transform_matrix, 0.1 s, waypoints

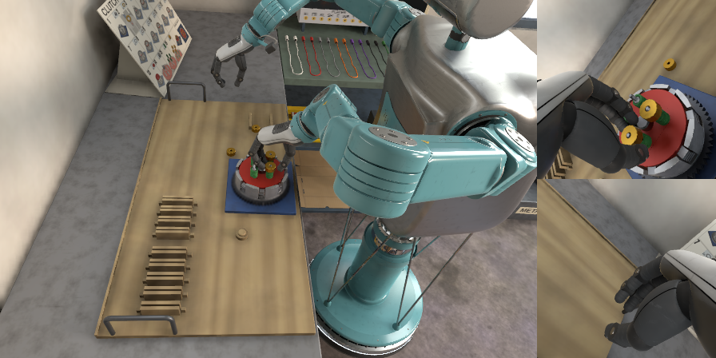R 536 -270 969, 0 0 -100, 100 1 0, 26, tips 15 26 125, 24 68 125, 6 67 125. L 428 59 960, 1 1 -100, -95 31 -1, 26, tips 16 -26 124, 24 -66 125, 7 -67 125. Base. Camera 508 676 1552, -8 -69 -72, -100 4 8
right matrix: -0.006 1.000 -0.002 0.536 1.000 0.006 0.002 -0.270 0.002 -0.002 -1.000 0.969; gripper: 0.026; thumb: 0.015 0.026 0.125; index: 0.024 0.068 0.125; middle: 0.006 0.067 0.125
left matrix: -0.314 -0.949 0.010 0.428 -0.949 0.314 0.009 0.059 -0.012 -0.007 -1.000 0.960; gripper: 0.026; thumb: 0.016 -0.026 0.124; index: 0.024 -0.066 0.125; middle: 0.007 -0.067 0.125
base: 0.000 0.000 0.000

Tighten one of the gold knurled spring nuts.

right matrix: -0.006 1.000 -0.002 0.537 1.000 0.006 0.002 -0.271 0.002 -0.002 -1.000 0.969; gripper: 0.027; thumb: 0.014 0.027 0.125; middle: 0.006 0.068 0.125
left matrix: -0.085 -0.996 0.014 0.430 -0.996 0.085 0.012 0.060 -0.014 -0.013 -1.000 0.959; gripper: 0.025; thumb: 0.015 -0.026 0.124; index: 0.024 -0.067 0.125; middle: 0.006 -0.067 0.125
